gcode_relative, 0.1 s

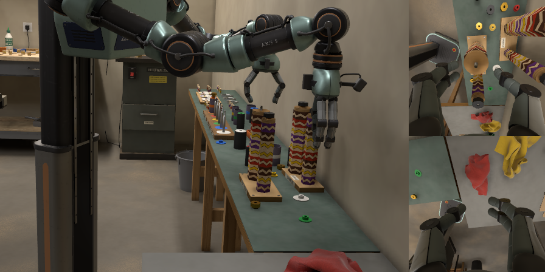R 675 -193 326, 0 0 -100, 40 -92 0, 40, tips 0 -29 145, 12 28 147, -12 28 147. L 383 375 295, -1 -1 -100, 92 38 -1, 63, tips 0 40 145, 12 -40 146, -12 -40 147. Base. Camera 867 -1318 594, -36 90 -24, 92 38 5

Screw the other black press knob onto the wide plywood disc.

T1 G91 G1 X0.0 Y0.0 Z0.0 A0.0 B0.0 C0.0 S40.6
T2 G91 G1 X1.1 Y0.8 Z1.4 A-0.3 B0.3 C3.8 S63.7
